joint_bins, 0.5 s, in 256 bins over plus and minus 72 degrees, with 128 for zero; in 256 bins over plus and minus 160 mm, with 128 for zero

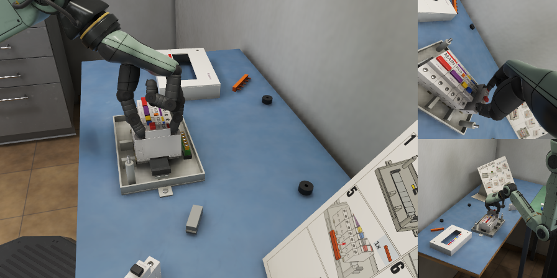R joints 73 -7 124 -2 -74 -34, 201 -436 102, -30 -28 -91, 69 -73 0, 24, tips 20 26 148, 20 84 150, 8 54 76, -13 51 68. Torso joints 740. Base. Camera -196 -732 451, 71 35 -61, 46 -89 3

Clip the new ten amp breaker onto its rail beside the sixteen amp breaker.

126 128 123 126 130 131 20 128 128 128 128 128 128 128 128 128 128 128 128 128 128 128 128
